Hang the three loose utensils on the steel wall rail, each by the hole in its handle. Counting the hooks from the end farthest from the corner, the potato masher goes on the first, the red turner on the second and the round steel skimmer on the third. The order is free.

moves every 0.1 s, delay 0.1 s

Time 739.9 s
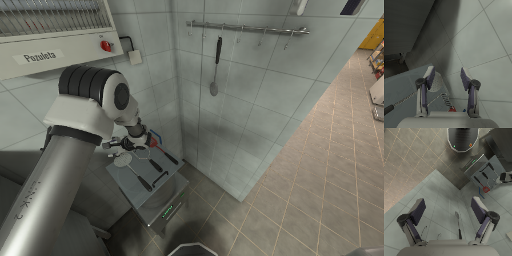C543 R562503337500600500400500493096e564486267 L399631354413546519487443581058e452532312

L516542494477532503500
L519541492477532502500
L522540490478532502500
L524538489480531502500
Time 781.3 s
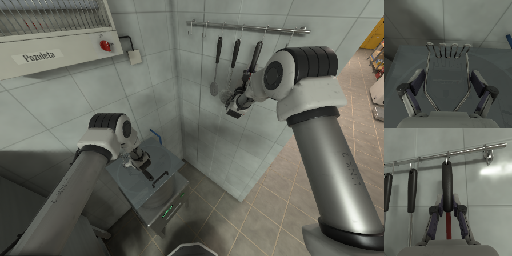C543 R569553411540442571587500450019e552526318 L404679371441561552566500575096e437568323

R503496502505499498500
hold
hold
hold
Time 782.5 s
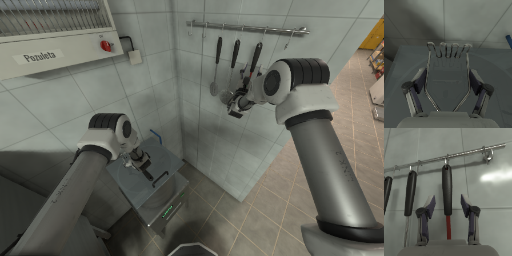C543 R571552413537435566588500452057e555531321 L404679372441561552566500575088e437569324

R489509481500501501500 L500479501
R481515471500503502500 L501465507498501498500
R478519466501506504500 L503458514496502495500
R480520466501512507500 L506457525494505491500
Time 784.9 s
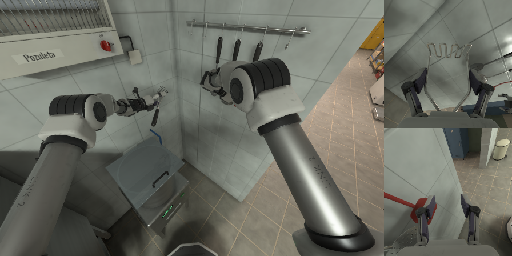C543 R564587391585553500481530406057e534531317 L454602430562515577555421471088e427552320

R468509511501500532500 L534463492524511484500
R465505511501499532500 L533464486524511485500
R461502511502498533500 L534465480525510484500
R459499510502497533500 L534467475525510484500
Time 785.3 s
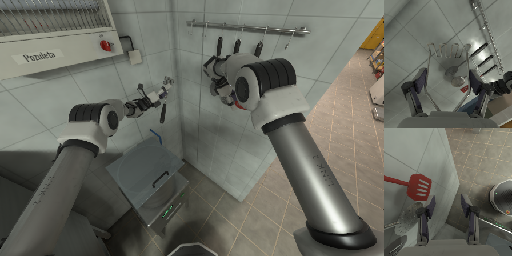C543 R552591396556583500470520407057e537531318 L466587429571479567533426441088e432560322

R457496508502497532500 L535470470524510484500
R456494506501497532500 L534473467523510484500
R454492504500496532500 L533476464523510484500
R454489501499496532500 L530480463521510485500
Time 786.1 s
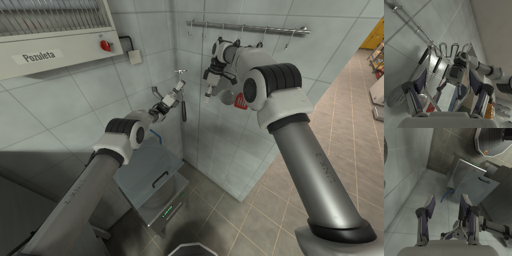C543 R516585401476597502472495404057e543534321 L488568407562425522493467406088e447574323

R458500486494495523500 L508495483506503495500
R461508486495496519500 L505496488504502496500
R465512486495496514500
R474513488497497509500
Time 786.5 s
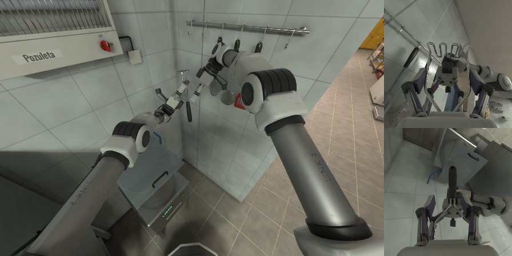C543 R500584398447585493483481403057e543537323 L492566401557419512487477404088e451577323

R482514491
R491510494
hold
hold
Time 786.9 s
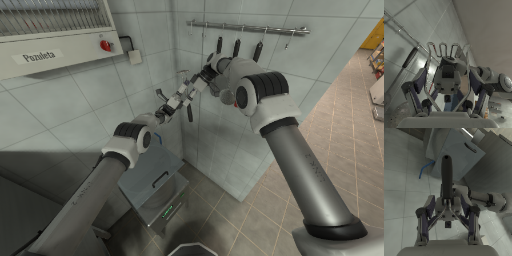C543 R493589396441580489487478403057e540539323 L493566401557418511486477404088e451578323

hold
hold
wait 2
R499500496 L499498495
R499500495 L499497494
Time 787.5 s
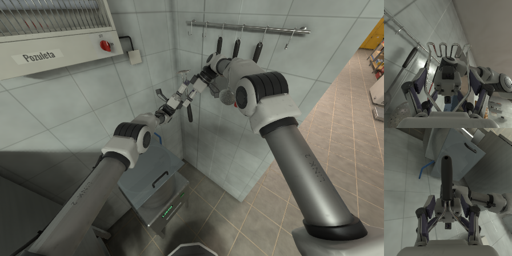C543 R492589396441580489487478403057e540539323 L492566401557418511487477404088e451578323

hold
hold
hold
hold
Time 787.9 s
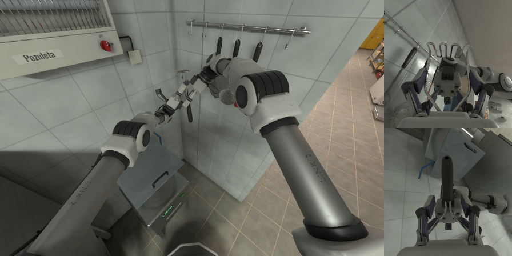C543 R492589395441580490487478403057e540538323 L492566401557418511487477404088e451576323

R502506496
R503510494
R503509494
hold
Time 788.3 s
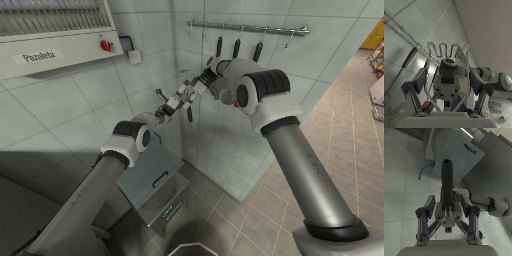C543 R493592394441580489487477403057e540538322 L492566401557418511487477404088e451576323

R500500497500500500500
R500499497
hold
R500499497500500500460
R500499497500500500460
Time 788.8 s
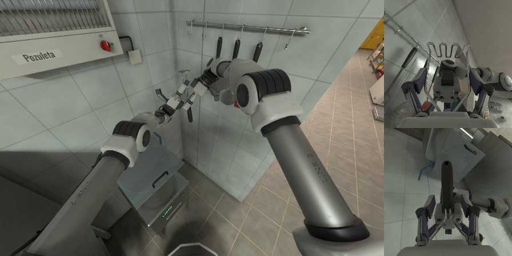C543 R493592394441580489487477404057e540537322 L492566401557418511487477404088e451576323

R500499497500500500460
R500499497500500500465
hold
hold
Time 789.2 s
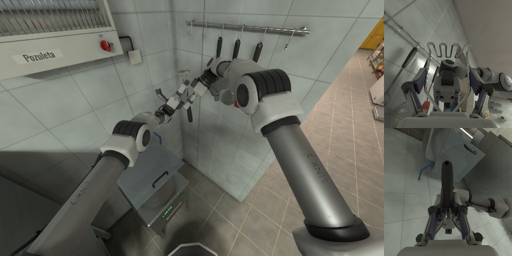C543 R493592394441580489487477404021e540537322 L492566401557419512487477404088e451576323

hold
hold
L500499496500500500510
hold
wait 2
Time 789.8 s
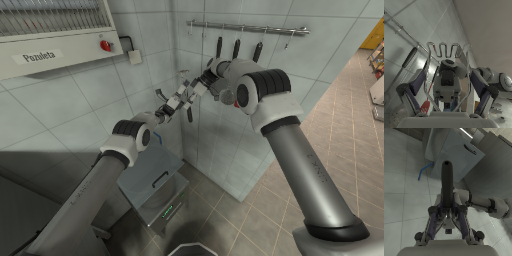C543 R493592394441580489487477404021e540537322 L492566400557419512487477404096e451575323

L495506496
L486518495
L475529494500499502500
L468534494499499505500
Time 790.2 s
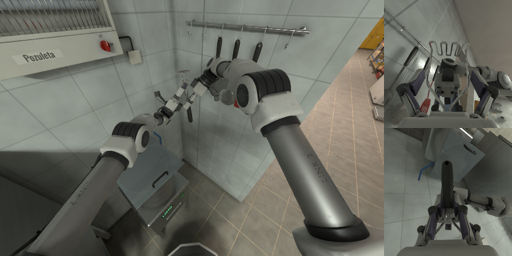C543 R493592394441580489487477404021e540537322 L489571400557419512487477404096e450577323

R505496498501500499500 L464533494496497509500
R516491498502499496500 L462527493494496513500
R530487496503497492500 L461519488492496516500
R542487494505494488500 L462512482491497517500
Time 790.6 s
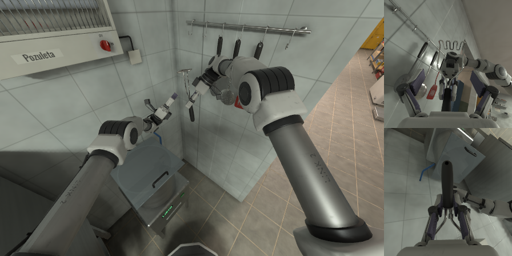C543 R497591394444582490487479403021e541536321 L476583398566427519494469405096e441576323

R549489491506492483500 L466506476491498515500
R552488489507491480500 L471503472493499512500
R552485487507490479500 L478500472494500508500
R551479485507489478500 L484498475496501506500
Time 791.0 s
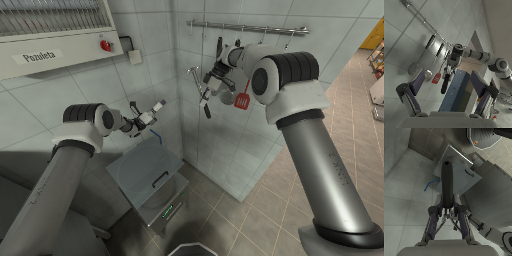C543 R515586392463593492493489401021e545528318 L463587390577443530504458409096e427559322

R548473483507488478500 L490497481497501504500
R544468482508488478500
R539463481508488478500
R535459481508488478500
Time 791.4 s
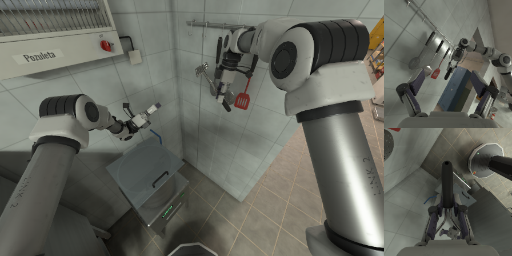C543 R533576386491600499507499400021e548515310 L459586385579448531506455411096e421551319

R530456481509489478500
R526455481509489478500
R522455481510490478500
R520455483510490478500
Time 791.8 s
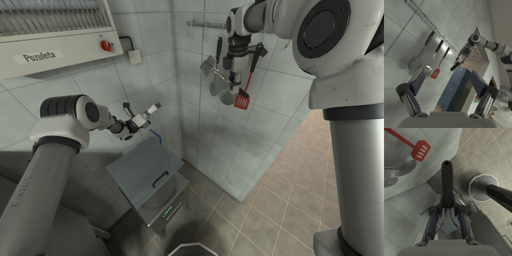C543 R544560380518598511523507403021e545503296 L459586385579448531505455411096e421552320

R517457486510491479500
R516458489509491478500
R515460491509491478500
R514461494509491478500
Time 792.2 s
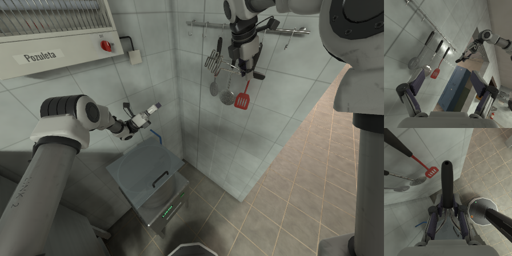C543 R550544375542587527537511408021e540496283 L459586385579448531505455411096e421552320

R513464495508491479500
R512467497507491479500
R510472499506492481500
R509478501505494485500
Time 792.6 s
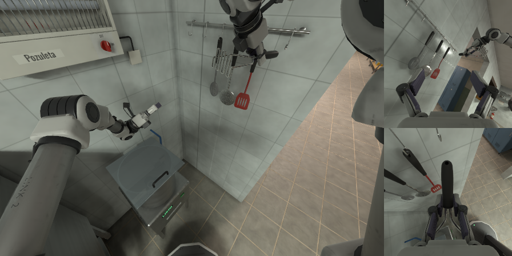C543 R555531374559569541551508414021e535492274 L459586385579448531505455411096e422552320

R509487503503496489500
R509496504502497494500
R508501503501499497500
hold
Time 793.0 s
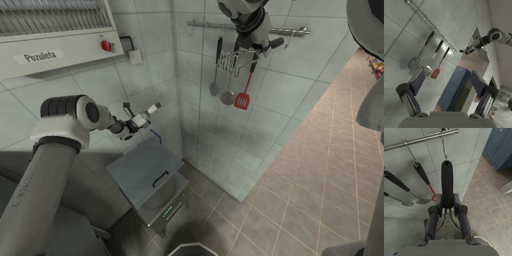C543 R558527376565559547556504417021e534492271 L459586385579448531505455411096e422552320

hold
R501499498
hold
hold
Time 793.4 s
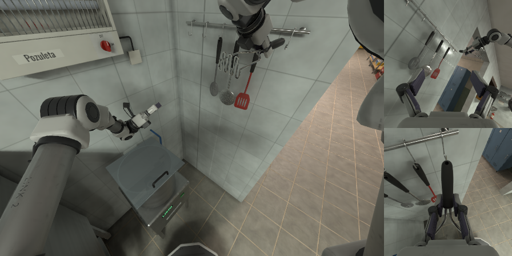C543 R559527376566559547556504417021e534492272 L459586385579448531505455411096e422552320

hold
R501499499 L501500499
R502499500 L502500500
hold
L502499500
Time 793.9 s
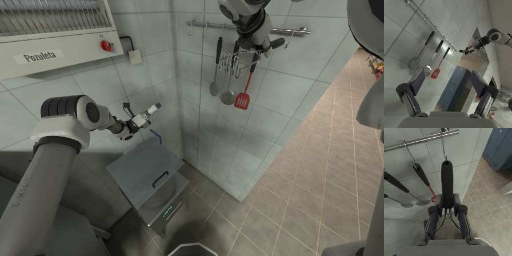C543 R559527377566559547556504417021e535492272 L459586385579448531505455411096e422552320

hold
hold
hold
R509498504499499501500
R518497510
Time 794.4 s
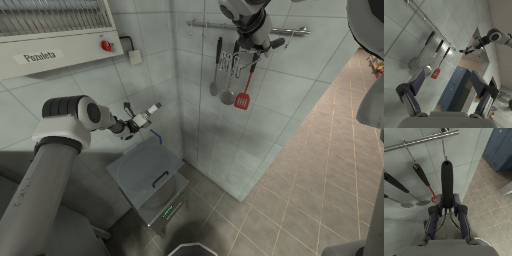C543 R559527377566559547556504417021e535492272 L459586386579448531505455411096e422552320

R525497514499500502500
R526497515499500502500
R521498512
R515500508 L500499498
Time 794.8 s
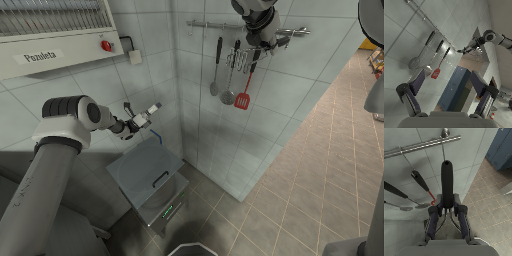C543 R567527382564561546556503417021e542492278 L459586386579448531505455411096e422552320

R508502503
R503504499
R500505498
R500505498
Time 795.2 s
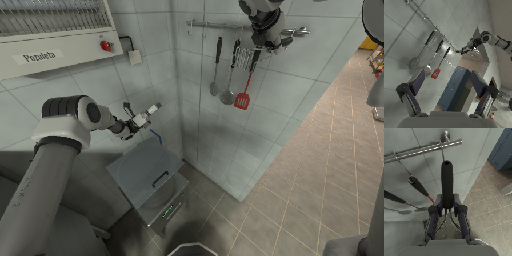C543 R571528385564561546556503417021e546493280 L459586385579448531505455411096e422552320

R500505499
R501505499501500499500
R501504499502500499500
R501504498502500499500
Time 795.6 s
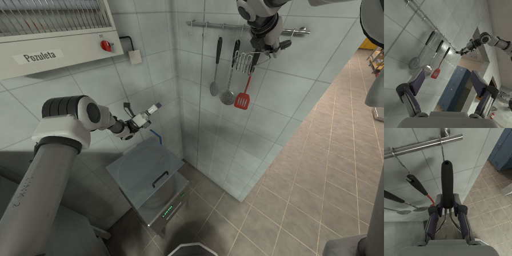C543 R571530385564561546556503417021e545493280 L459586385579448531505455411096e422552320

R500503498502500499500
R500504498502500498500
R500504499
R501504499502500498500
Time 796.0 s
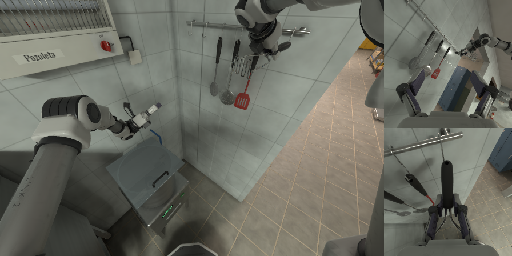C543 R571532385566558548556505418021e544493280 L459586385579448531505455411096e422552320

R502504499502500498500
R502504499503500498500
R501503499504500497500
R501504499505500496500
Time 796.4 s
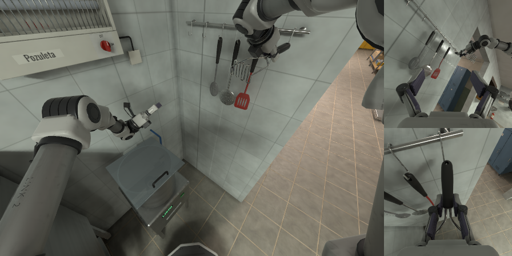C543 R572534385567555550556505418021e544493279 L459586385579448531505455411096e422552320

R501504499505499496500
R501504499504499496500
R501503499504500497500
R501503499504500497500
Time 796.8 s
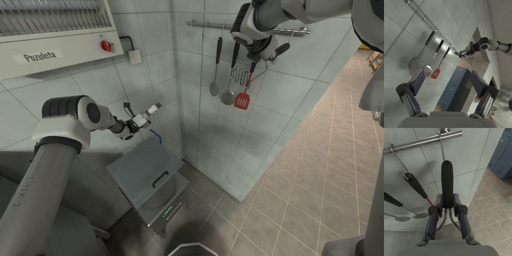C543 R572536386570548553557507418021e542493279 L459586385579448531505455411096e422552320

R502503499503500498500
R501502499502500498500
R501501499502500498500
hold
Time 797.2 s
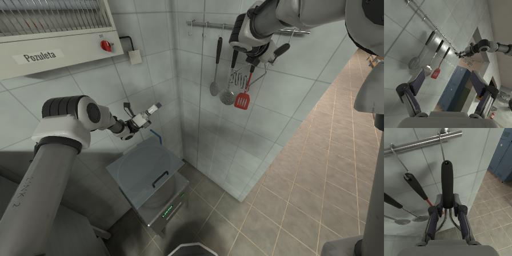C543 R572537386571543555558509419021e541493279 L459586385579448531505455411096e422552320

R501500498501500499500
hold
hold
hold
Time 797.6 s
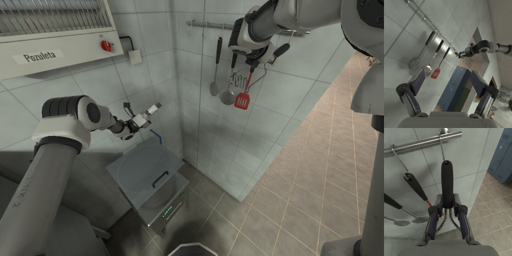C543 R572537386572541556558509419021e540493279 L459586385579448531505455411096e422552320

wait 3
R500499498
hold
hold
R502500498502499498500
R504502498503497496500
R505504498503496495500
R505504497503495495500
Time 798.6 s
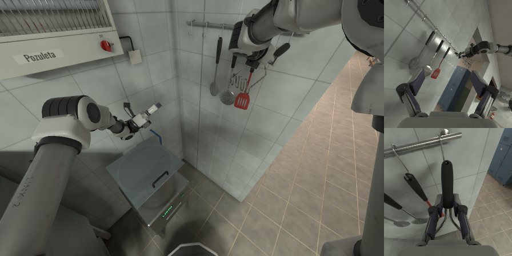C543 R573538386572538558559509420021e540493278 L459586385579448531505455411096e422552320

R505504497503495495500
R505504497503496495500
R505504498503496495500
R505504498503496495500
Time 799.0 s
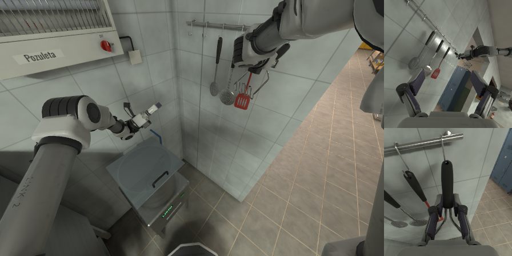C543 R574540386571531563565508424021e541493277 L459586385579448531505455411096e422552320

R505503498502496495500
R505503498502496495500
R505503499502497496500
R505503499502497496500
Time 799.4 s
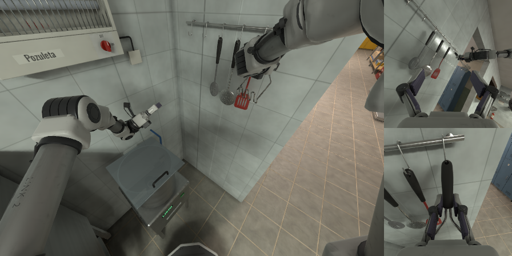C543 R576541385569524568569505428021e542492277 L459586386579448531505455411096e422552320

R505503499502497496500
R504502499502497496500
R503501499501498498500
hold
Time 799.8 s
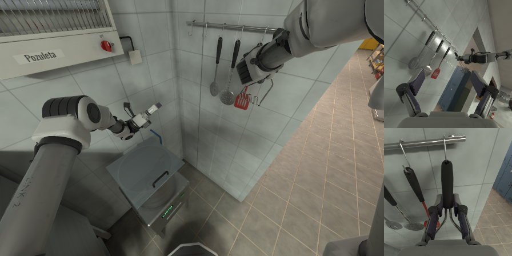C543 R577543386567518572572504431021e544492278 L459586386579448531505455411096e422552320

hold
R503500499500499499500
R504501499500498498500
R507503500501498496500
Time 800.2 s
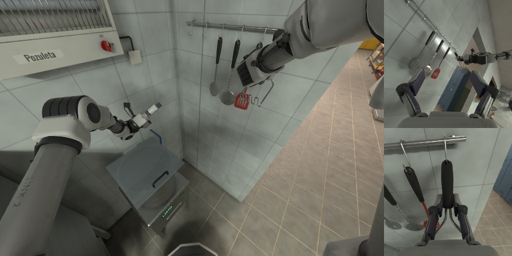C543 R578543386567517573573503432021e544492278 L459586386579448531505455411096e422552320

R508504501503498494500
R508506503506499493500
R508506505508499492500
R509507507509500492500
